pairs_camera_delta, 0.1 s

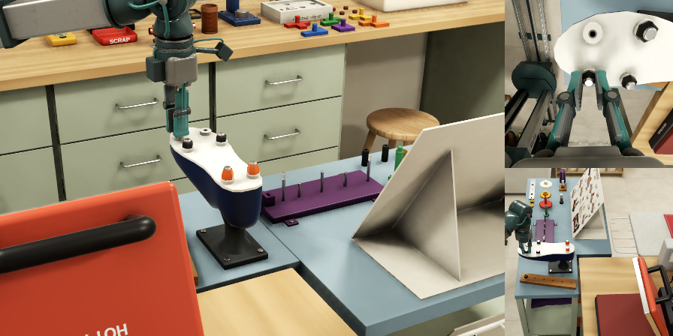R -130 -74 1280, -1 90 44, 55 37 -75, 15. Base. Camera 667, 1 -90 -44

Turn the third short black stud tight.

position x=+1 y=+0 z=+0 rotation rx=-0.4 ry=+35.0 rz=+17.1 grip=-15 | base forward=+0 left=+0 turn_left=+0.0
